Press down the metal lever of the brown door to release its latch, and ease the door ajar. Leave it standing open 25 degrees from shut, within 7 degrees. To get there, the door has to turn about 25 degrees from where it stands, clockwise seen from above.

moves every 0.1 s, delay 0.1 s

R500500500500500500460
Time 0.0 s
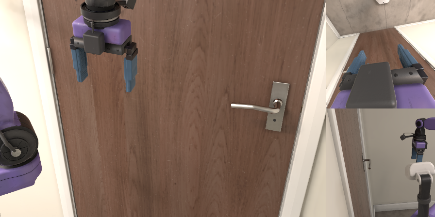C529 R473575417496599514405492529094e417517375

R507501504500498499460
R518504510499495498460
R529506517498492497500
R538508522498489496474
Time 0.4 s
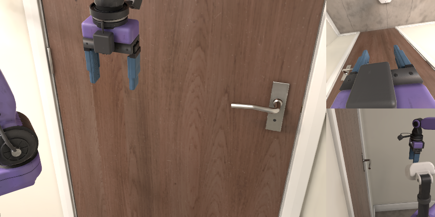C529 R479576420497599513403494524058e420516377

R543509524498488495500
R544509525498487494500
R544510525498486494500
R545510525497486493500
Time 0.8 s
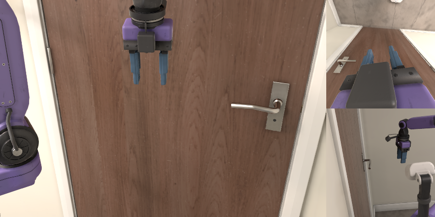C529 R497580430502600509400502505047e437514388

R544510525497485493500
R543511524497484493500
R542511523498484493500
R540510522498484493500
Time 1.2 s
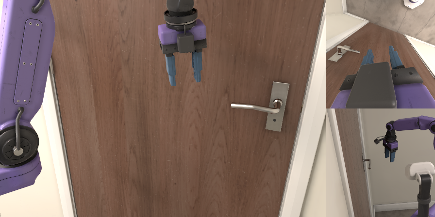C529 R517585441510599506402511481047e454518399

R537510520497484493500
R535510519497484493500
R533510517497483492500
R529510515497483493500
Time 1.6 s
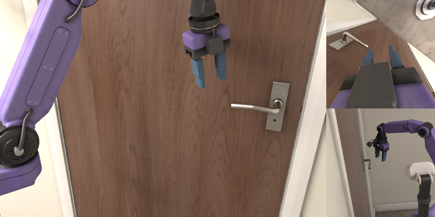C529 R533590450518598504412518457047e466525408

R526509514497484493500
R524509513497484493500
R521509511497484493500
R518510509497484493500
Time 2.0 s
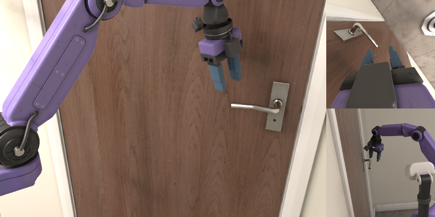C529 R544594455527596505427524435047e474532413

R515510508497484493500
R513509507497484493500
R509508505498486494500
R506506502498489496500
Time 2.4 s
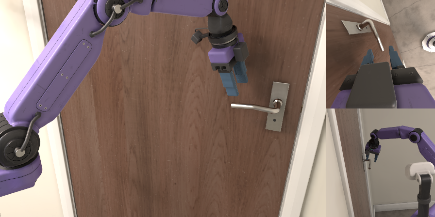C529 R551598459535593508448527419047e476535415

R504503501499493497500
hold
hold
R500502500500500500500
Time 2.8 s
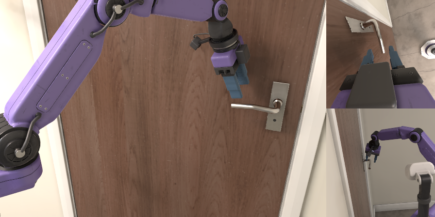C529 R552600459538592510456527414047e477535414

R504510500499497499500
R509520501498494498500
R512527502498492497500
R514528503499492497500
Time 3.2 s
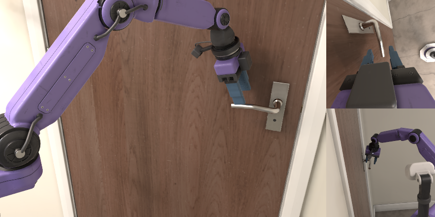C529 R555606460539592511462526411047e478537415

R512525502499495498500
R509520502
R506513502
R504508502501500500460
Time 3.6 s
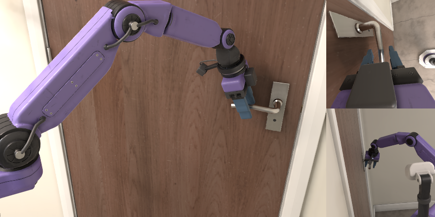C529 R559616460540591512469526409047e483543417

R502505501501500500460
R501503500500500500460
R500501500500500500465
hold
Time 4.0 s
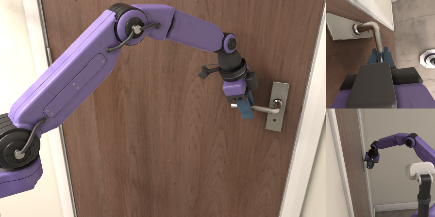C529 R560618461540591512468527409021e484545417

hold
hold
hold
hold
R501502501498498495500
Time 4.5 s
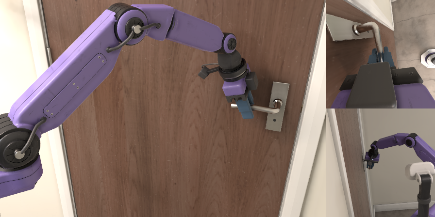C529 R560618461540591512467527410020e484545417

R502505500496498491500
R504508499494498487500
R505509499493498484500
R505509499494497485500
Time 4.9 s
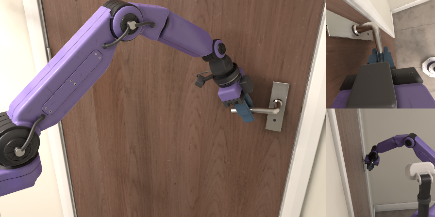C529 R561621460555584506470526408020e482544420

R505508499494497486500
R505508499494497486500e500506506
R505509499494497486500e503509503
R506509499493497486500e504512504
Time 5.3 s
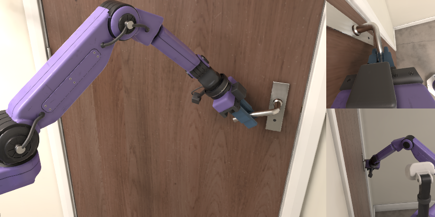C529 R564624459572569500476525406020e480545424

R506509499493497486500
R505508499494497488500
R503507497495498491500
R500506494496498495500
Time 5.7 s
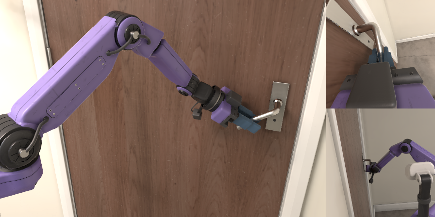C529 R566626458585552496481523405020e481550427

R496504488497500498500
R491504481497502500500
R487504474498503501500
R482503468498504503500
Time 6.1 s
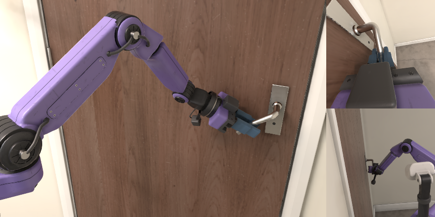C529 R564627453587548492479523405020e482550426

R476502461500506507500
R470500458502506510500
R467499458504507513500
R465497461505507515500
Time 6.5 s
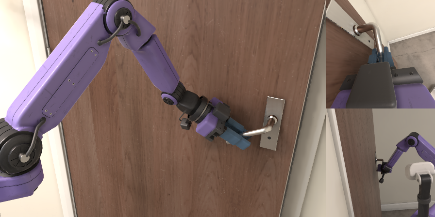C529 R553625436581556485466525409020e478541419

R465496463506506515500
R464496464507506515500
R463495465508506515500
R464495467508506514500
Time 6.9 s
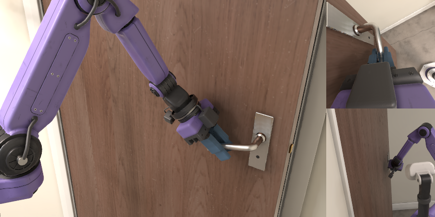C529 R538622420565574484450527418020e470528406

R466494471508505514500
R471494477509503512500
R476495482507502509500
R482497486505501507500
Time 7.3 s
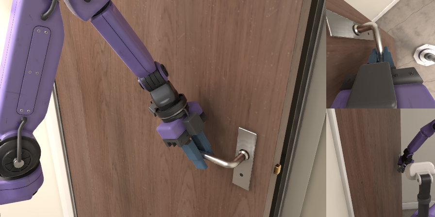C529 R524619408549586489436527428020e460519392

R486498490504500505500
R491499494503499504500
R494499497502499503500
R497500499
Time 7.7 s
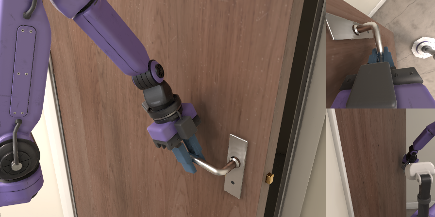C529 R519618404543590492432527432020e455517386

hold
hold
R499501500500497501527
hold
hold
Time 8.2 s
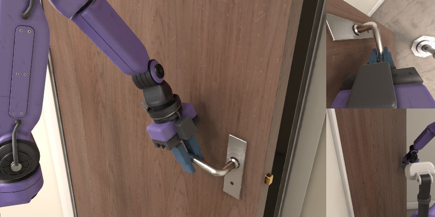C529 R519618404542590493432527432020e455517385

hold
R499501501500498500500
R500500500
R500499500
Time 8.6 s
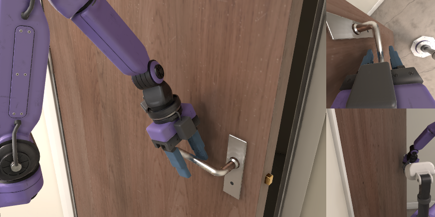C529 R518618404542591493432526431047e455517385

R497493500
R492484500
R485471499
R479461498
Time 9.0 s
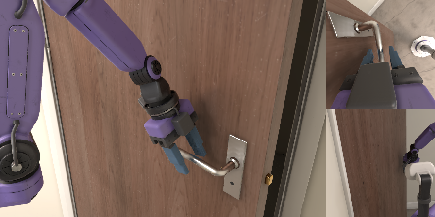C529 R517614404542590494433527431047e451516383

R475457495
R473458491
R477467490
R484479491
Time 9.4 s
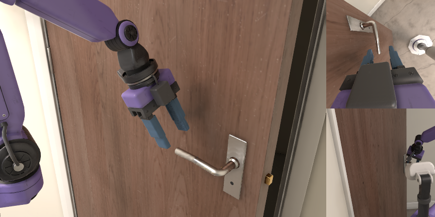C529 R506596402542590494433527431047e432514371

R491490495
hold
R500500500
hold
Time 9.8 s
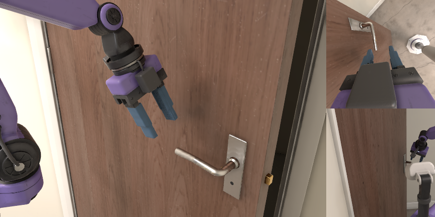C529 R501590399542590494433527431047e425516367

hold
hold
hold
hold
